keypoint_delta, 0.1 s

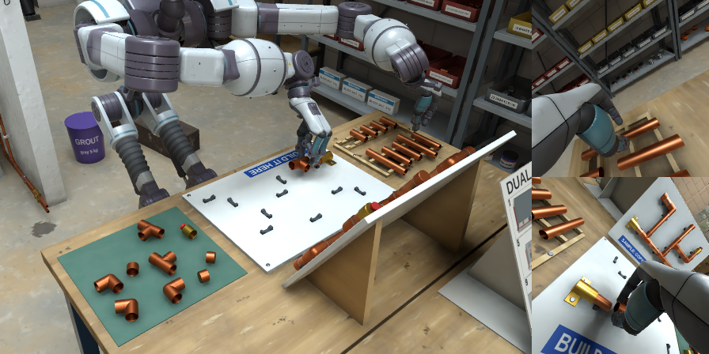R 145 753 1183, -19 97 -14, 61 0 -80, 10, tips 22 36 153, 24 77 155, 9 56 79. L 517 734 1381, 0 100 0, -71 0 -70, 14, tips 21 -34 153, 23 -82 155, 9 -54 93. Base. Camera 1607, 2 57 82, 100 -4 0

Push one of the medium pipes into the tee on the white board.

R499511499507500493495500509t502517495i502483494m500500500 L498499500505500504499500497t500500500i500500500m500500500 B500500500
